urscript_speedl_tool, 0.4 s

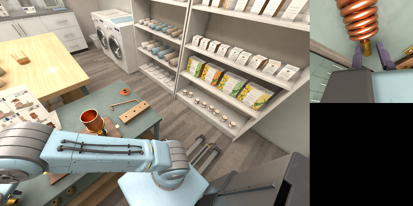R -571 612 0, -17 98 0, 0 0 100, 33. Base. Camera 644, 0 75 66, 100 0 0

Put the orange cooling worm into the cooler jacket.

speedl(in_tool([0.000, -0.001, 0.004, 0.00, 0.00, 0.00]), a=5)
rq_move(138)
set_base([0.000, 0.000, 0.000])
